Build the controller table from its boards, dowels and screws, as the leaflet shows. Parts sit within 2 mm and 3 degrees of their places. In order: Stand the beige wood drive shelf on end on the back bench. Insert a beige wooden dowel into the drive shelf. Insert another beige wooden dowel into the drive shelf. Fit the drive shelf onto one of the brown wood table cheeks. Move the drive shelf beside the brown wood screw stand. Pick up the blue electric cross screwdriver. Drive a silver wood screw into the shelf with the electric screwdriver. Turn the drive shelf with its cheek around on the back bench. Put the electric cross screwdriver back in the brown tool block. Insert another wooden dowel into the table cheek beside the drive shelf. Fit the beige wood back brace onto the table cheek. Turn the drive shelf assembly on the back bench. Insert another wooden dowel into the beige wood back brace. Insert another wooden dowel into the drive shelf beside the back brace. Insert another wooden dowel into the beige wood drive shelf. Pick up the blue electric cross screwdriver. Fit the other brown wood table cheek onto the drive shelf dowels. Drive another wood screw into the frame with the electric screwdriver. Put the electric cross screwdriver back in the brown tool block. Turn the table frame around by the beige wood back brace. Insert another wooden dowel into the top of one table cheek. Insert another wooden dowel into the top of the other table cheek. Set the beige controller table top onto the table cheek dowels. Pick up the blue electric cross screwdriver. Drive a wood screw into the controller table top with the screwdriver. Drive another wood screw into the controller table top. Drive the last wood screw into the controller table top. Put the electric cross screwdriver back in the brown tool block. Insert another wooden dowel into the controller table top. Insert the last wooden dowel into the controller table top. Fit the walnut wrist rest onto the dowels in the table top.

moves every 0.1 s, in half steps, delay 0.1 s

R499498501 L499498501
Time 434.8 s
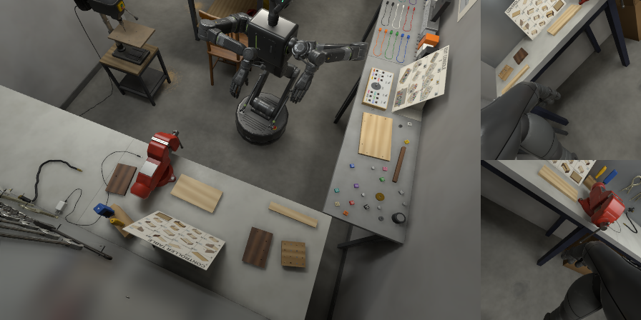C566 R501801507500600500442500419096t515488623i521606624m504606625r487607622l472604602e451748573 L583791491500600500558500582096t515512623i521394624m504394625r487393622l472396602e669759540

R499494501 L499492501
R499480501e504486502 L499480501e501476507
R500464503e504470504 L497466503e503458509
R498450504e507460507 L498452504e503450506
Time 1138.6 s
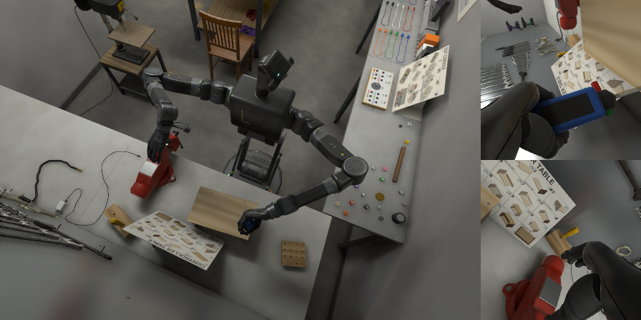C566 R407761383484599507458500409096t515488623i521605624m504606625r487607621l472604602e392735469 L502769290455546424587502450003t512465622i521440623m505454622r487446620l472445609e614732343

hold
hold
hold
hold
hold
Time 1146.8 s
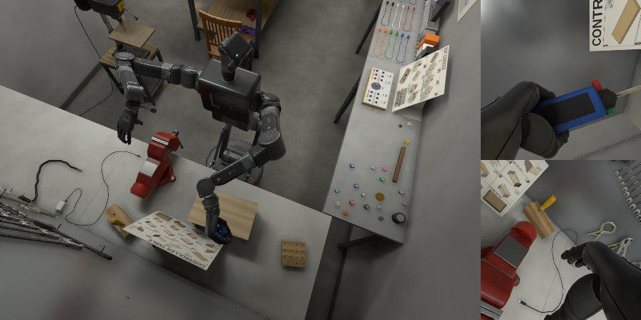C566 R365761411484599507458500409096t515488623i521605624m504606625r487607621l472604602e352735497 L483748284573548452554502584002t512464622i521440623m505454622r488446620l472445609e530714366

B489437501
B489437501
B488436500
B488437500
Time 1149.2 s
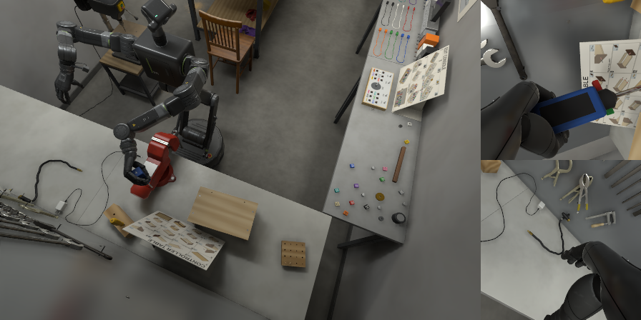C566 R277760467484598507458500409096t515488623i521605624m504606625r487607621l472604602e260735555 L396747341573548452553502584003t512464622i521439623m505454622r488446620l472445609e439714426

B535456502
B539452502
B540452503
B539453503
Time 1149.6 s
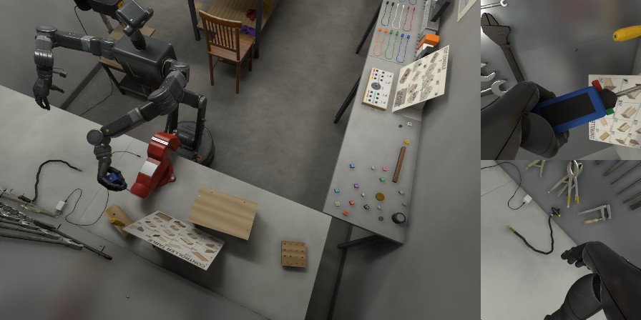C566 R249761460485599507459500409096t515488623i521605624m504606625r487607621l472604602e237735549 L369748334574548453553502585003t512464622i521439623m505454622r488446620l472445609e416714420

B536455502
B532460502
B526468502
B521475501
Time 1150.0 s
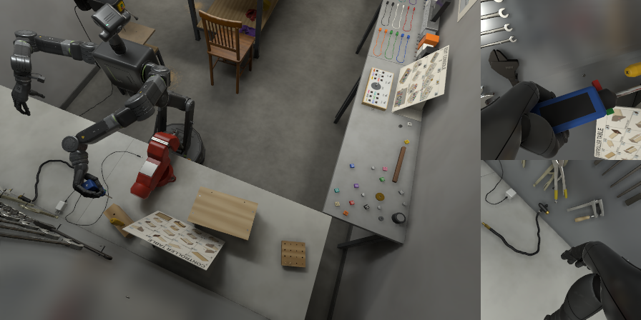C566 R227762453485599507460500409096t515488623i521605624m504606625r487607621l472604602e213735541 L347748328574548453552501585003t512464622i521439623m505454622r488446620l472445609e394714414

B512485501
hold
hold
hold
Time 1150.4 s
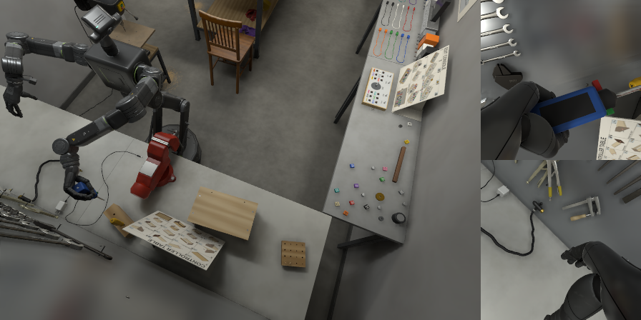C566 R221761451485599507460500408096t515488623i521605624m504606625r487607621l472604602e204735538 L341748326575548454552501585003t512464622i521439623m505454622r488446620l472445609e386714412

hold
hold
hold
hold
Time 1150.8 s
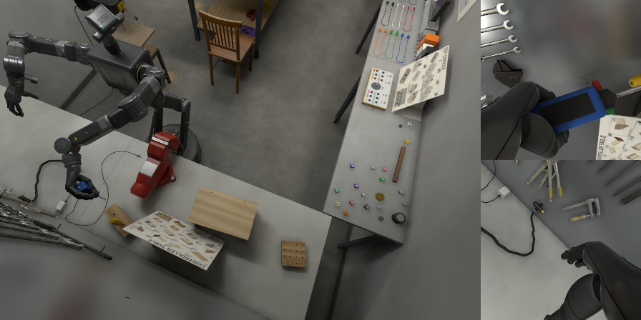C566 R221761451484599507460500408096t515488623i521605624m504606625r487607621l472604602e204735538 L342748326574548454552502585003t512464622i521439623m505454622r488446620l472445609e385714412

hold
hold
hold
hold
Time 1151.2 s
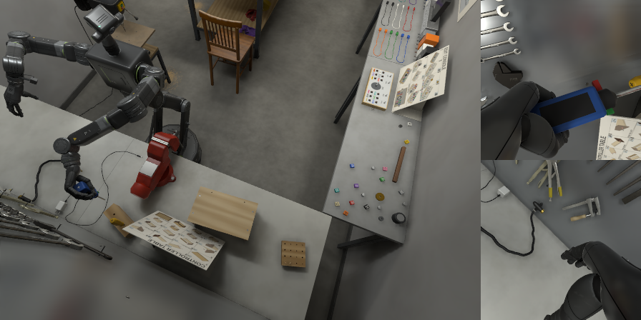C566 R221761451484599507460500408096t515488623i521605624m504606625r487607621l472604602e204735538 L342748326574548453552502585003t512464622i521439623m505454622r488446620l472445609e385714412

hold
hold
hold
hold
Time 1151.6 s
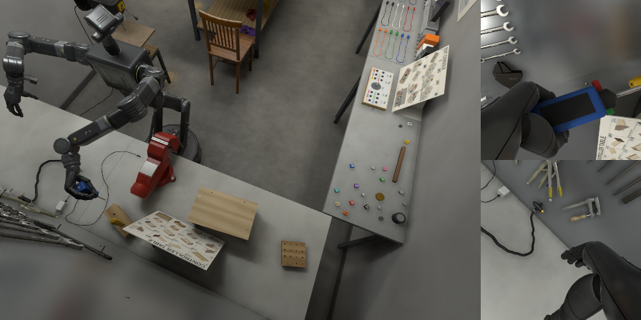C566 R221761451484599507460500408096t515488623i521605624m504606625r487607621l472604602e204735538 L342748326575548454552502585003t512464622i521439623m505454622r488446620l472445609e385714412

L503496503
hold
hold
hold
Lt502469486i499518494r500502499
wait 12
Li498518493r500501500
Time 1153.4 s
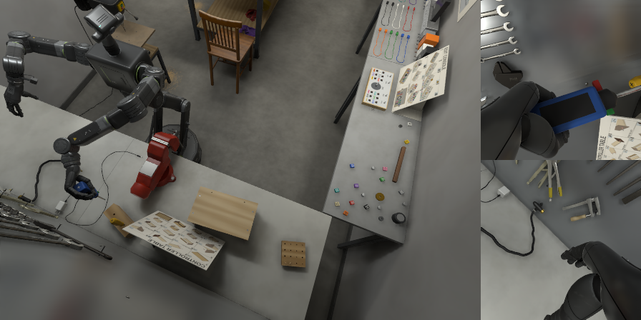C566 R221761451484599507460500408096t515488623i521605624m504606625r487607621l472604602e204735538 L342748326574548454552502585003t512464622i521439623m505454622r488446619l472445609e385714412

hold
hold
hold
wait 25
L499510496
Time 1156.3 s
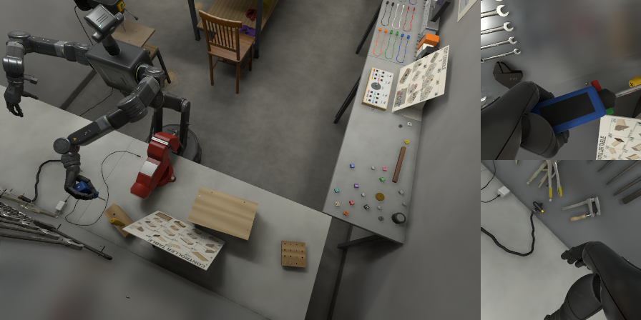C566 R221761451484599507460500408096t515488623i521605624m504606625r487607621l472604602e204735538 L342748326574548454552502585002t512464622i519440623m505454622r488446620l472445609e385714412

L492526488
L486550483t501469486i501517494r500501500
L485568478500502500500
L484582477499502499500
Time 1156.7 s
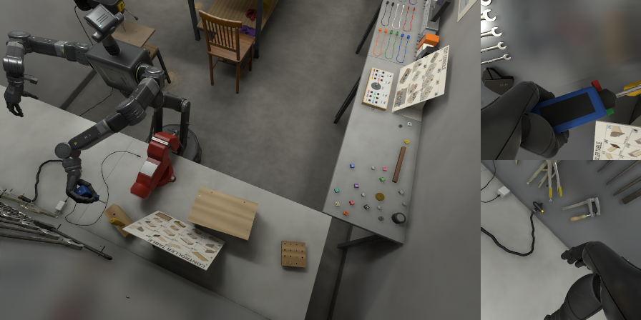C566 R221761451484599507460500408096t515488623i521605624m504606625r487607621l472604602e204735538 L340755323574548454552501585002t512464622i521440623m505454622r488446620l472445609e382718410

L485588478
L486584483497502497500
L492576488
L494558494
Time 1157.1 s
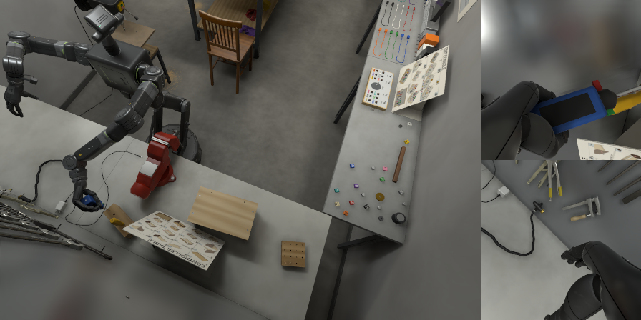C566 R221761451484599507460500408096t515488623i521605624m504606625r487607621l472604602e204735538 L336774318575546452553501585002t512464622i521440623m505454622r488445620l472445609e376729407

L499538499
L501516501
L503504503
hold
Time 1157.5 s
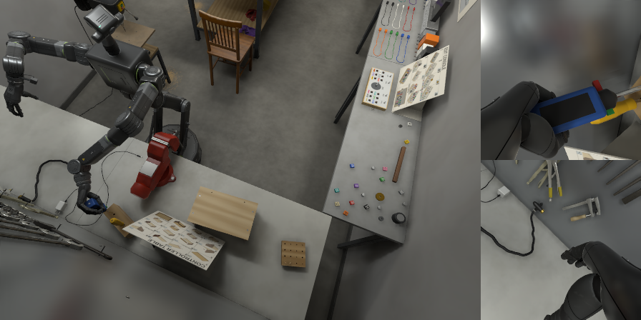C566 R221761451484599507460500408096t515488623i521605624m504606625r487607621l472604602e204735538 L335781318575545452553502585002t512464622i521440623m505454622r488445620l472445609e373735406

L503496503500500500500
hold
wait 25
L503502500499500501500
L503506500
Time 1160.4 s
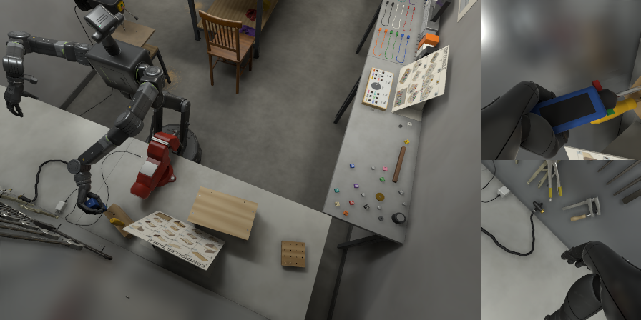C566 R221761451484599507460500408096t515488623i521605624m504606625r487607621l472604602e204735538 L335781318575545452553501585002t512464622i521440623m505454622r488445620l472445609e373735406

L503508500497500500500
L503508500496500501500
L503512503
L503518503
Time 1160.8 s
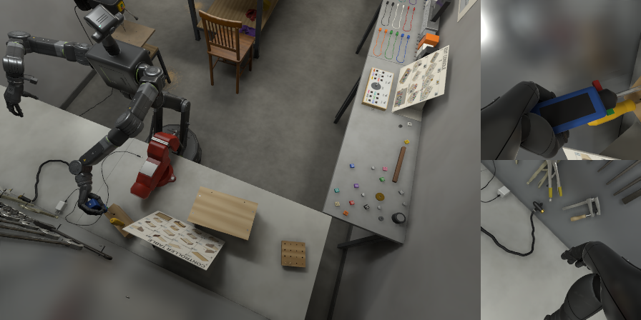C566 R221761451484599507460500408096t515488623i521605624m504606625r487607621l472604602e204735538 L335783317575544451553503585002t512464622i521440623m505454622r488445620l472445609e373737406

L504532502
L503546500
L501554501
L501550501
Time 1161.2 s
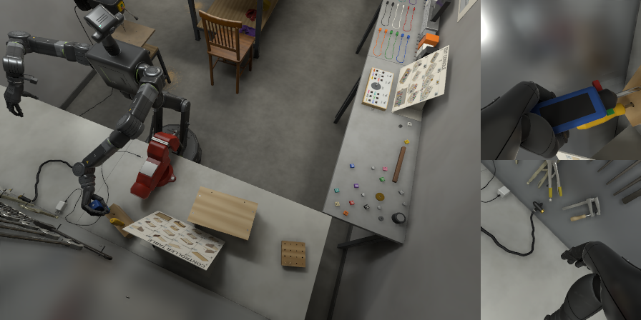C566 R221761451484599507460500408096t515488623i521605624m504606625r487607621l472604602e204735538 L336791317575544451553504585002t512464622i521440623m505454622r488445620l472445609e372741405

L503538503e497538497
L504524502
hold
hold
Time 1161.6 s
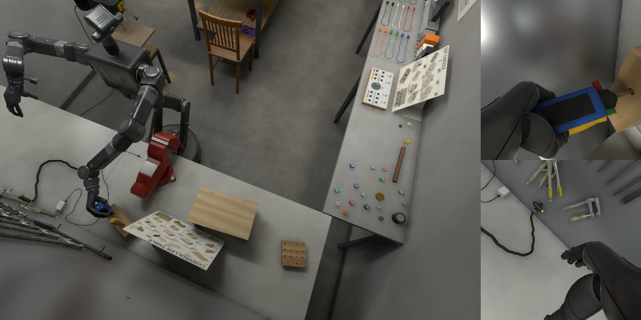C566 R221761451484599507460500408096t515488623i521605624m504606625r487607621l472604602e204735538 L335800317575544451553504585002t512464622i521440623m505454622r488445620l472445609e371748405

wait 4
Lt502469486r500503499
hold
L503498503
hold
hold
hold
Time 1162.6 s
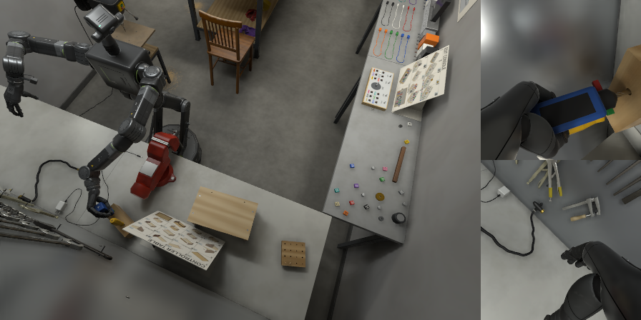C566 R221761451484599507460500408096t515488623i521605624m504606625r487607621l472604602e204735538 L336800317575544451553504585002t512464622i521440623m505454622r487446620l472445609e372748405

L501496501
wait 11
Lt502471487
L504498502500500500500t500485495i499508497m500502499r500501500
Lt500501500i500500501m500499500r500499500
Li500499500l500499500
Lt499500500i500499500m500498500r500498500l500498500
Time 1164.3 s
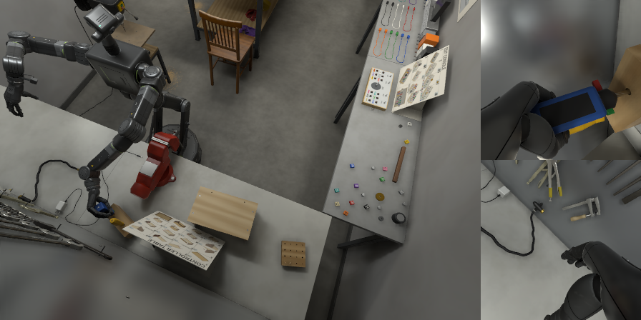C566 R221761451484599507460500408096t515488623i521605624m504606625r487607621l472604602e204735538 L336800317575544451553504584005t512466622i521439623m506453622r487446620l472445609e371748405

Lt499500499i500499499m500498500r500498500l500497500
Lt499501499i500498500m500496500r500496500l500496500
Lt501510501i500488501m500484502r500489501l500491500
L501498501t502519502i500479502m500476503r500483501l499484501
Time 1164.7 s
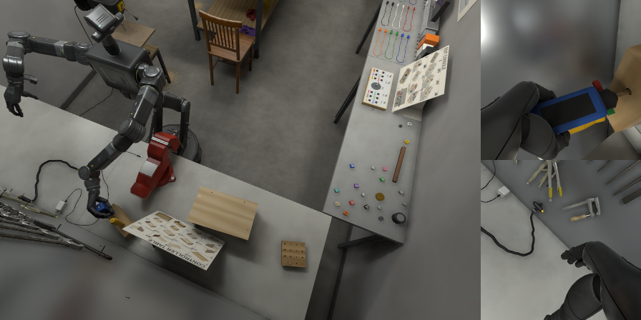C566 R221761451484599507460500408096t515488623i521605624m504606625r487607621l472604602e204735538 L336800317575544451553504585010t512468622i521436623m506450622r487443620l472441609e371748405

Lt503521502i500478502m499474503r500480501l500478500
Lt502519501i500481500m499477501r500478501l498477499
Lt501511501i500490500m499483501r500484500l501484499
Lt500505500i500497500m499490500r500491500l502492499
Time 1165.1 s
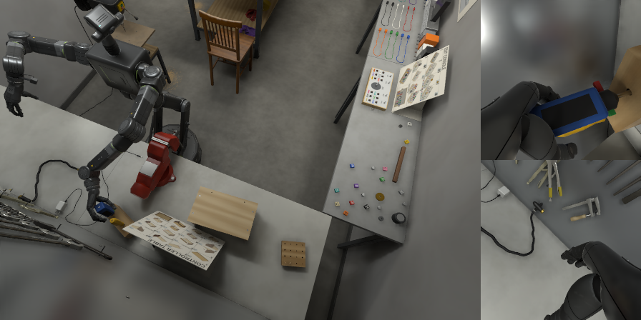C566 R221761451484599507460500408096t515488623i521605624m504606625r487607621l472604602e204735538 L335800317575544451553504585060t515491624i521411626m505420625r487419622l471417610e371748405

Li500501500
Li500503500l501499500
L494492508i500503500
L480484516
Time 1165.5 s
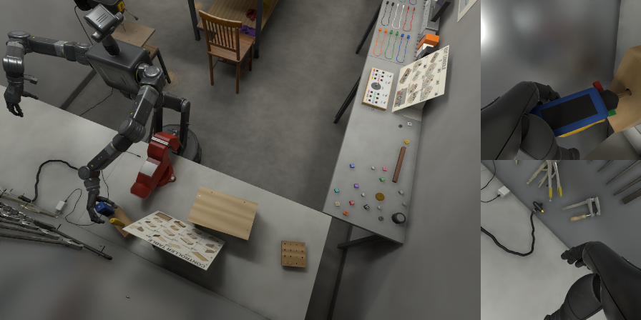C566 R221761451484599507460500408096t515488623i521605624m504606625r487607621l472604602e204735538 L335800317575544451553504584071t515495624i521409625m504411625r487410622l473409609e371748405

L464474526
L455468534
L447466540
L448466538
